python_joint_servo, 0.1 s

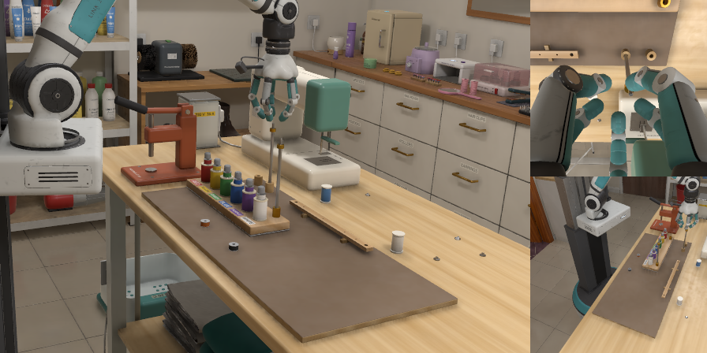R joints -24 25 92 0 63 -29, 579 227 1021, 0 -1 -100, 60 80 0, 37, tips 0 -26 146, 25 -8 146, 16 21 146, -16 21 146, -25 -8 146. Torso joints 653. Camera 179 -1447 1410, 21 93 -31, 98 -21 5
arm.servo_j([-0.414, 0.442, 1.599, -0.006, 1.098, -0.510])
arm.gripper.move(0.037)
arm.move_thumb(0.000, -0.026, 0.146)
arm.move_index(0.025, -0.008, 0.146)
arm.move_middle(0.016, 0.021, 0.146)
arm.move_ring(-0.016, 0.021, 0.146)
arm.move_little(-0.025, -0.008, 0.146)
torso.move(0.653)

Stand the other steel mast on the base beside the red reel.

arm.servo_j([-0.436, 0.469, 1.578, 0.001, 1.088, -0.489])
arm.gripper.move(0.036)
arm.move_thumb(0.000, -0.025, 0.146)
arm.move_index(0.026, -0.009, 0.147)
arm.move_middle(0.016, 0.022, 0.146)
arm.move_ring(-0.016, 0.022, 0.146)
